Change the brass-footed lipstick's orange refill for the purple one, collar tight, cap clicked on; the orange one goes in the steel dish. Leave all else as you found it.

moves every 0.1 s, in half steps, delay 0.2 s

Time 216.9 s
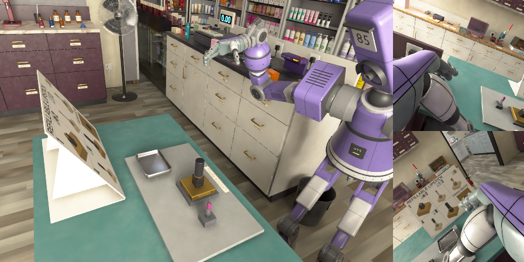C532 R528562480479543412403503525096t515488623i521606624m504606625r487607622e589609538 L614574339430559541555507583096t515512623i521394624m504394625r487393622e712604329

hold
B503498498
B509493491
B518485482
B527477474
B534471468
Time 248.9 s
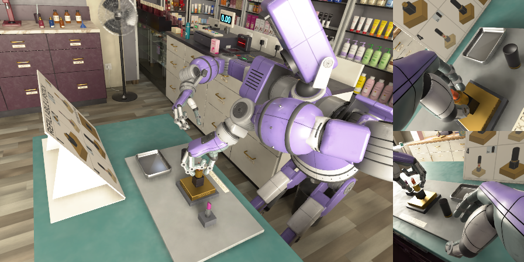C532 R506616453547571447425499433044t515517624i524577626m507576625r490540566e545588556 L512618391501600499600499499024t515473624i523434625m506434625r490460566e587556336

L497502497503582500500
L499500499503586500500e483546495
L499500499500590500500
L499500501500598500500
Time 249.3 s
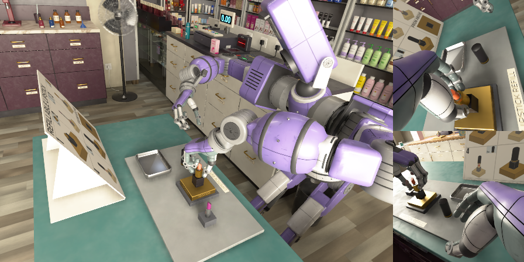C532 R506616453547571447425499433044t515517624i524577626m507576625r490540566e545588556 L511618391500600500576500435024t515473624i523434625m506434625r490460566e590563332

L499502501500606500500e431546534
L499502501500612500500
L499500501499614499500e413518567
L500500500499614499500
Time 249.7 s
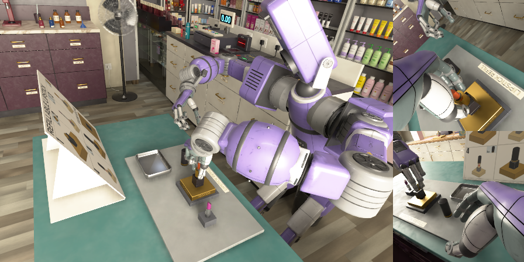C532 R506616453547571447425500433044t515517624i524577626m507576625r490540566e544588556 L511618390499600500512500401024t515473624i523434625m506434625r490460566e580574335

L500500500499612499500e421498585
L501502501499582499500
L500500500496538499500
L501502499496510499500
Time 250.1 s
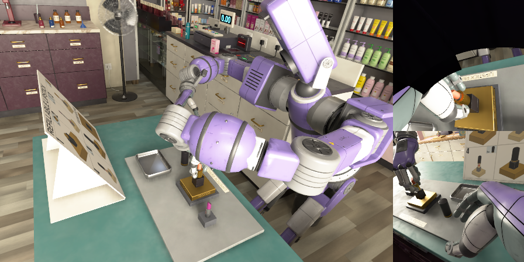C532 R505616453547571447425499433044t515517624i524577626m507576625r490540566e544588556 L511618391500600502438501422024t515473624i523434625m506434625r490460566e563577350

hold
L500500500t500499500m500501500
Lt500495500i500503500m500505500
hold
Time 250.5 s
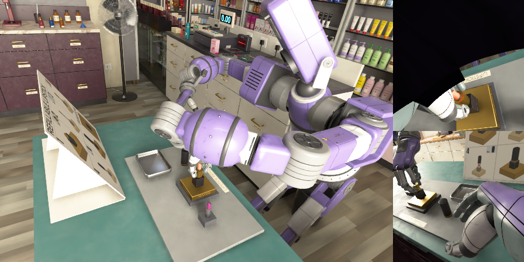C532 R506616453547571447425499433044t515517624i524577626m507576625r490540566e544588556 L512618391500600500431500427024t515473624i523434625m506434625r490460566e560576354

Lt500496500i500504500m500505500
Lt500501500i500504500m500504500
Lm501500500
L500500500500498500500t501496499i500499500m500501499
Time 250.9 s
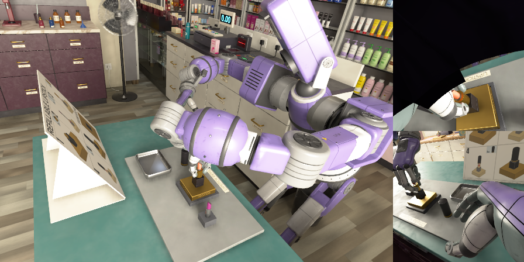C532 R505616453547571447425499433044t515517624i524577626m507576625r490540566e544588556 L511618391500600500431500427017t515470625i523438625m506439626r490460566e560576355

L499500499500466500500t502479494i499506498m500508496r500500498
L499500499500424500500t504466486i498514495m499515493r500500497e553498440
L501500499501396501500t504465483i497517493m499516492
L501500501501386501500t505464482i497518492m499518491r500500497e585490420
L501500501501384501500t505466483i497517493m499517491r500500497
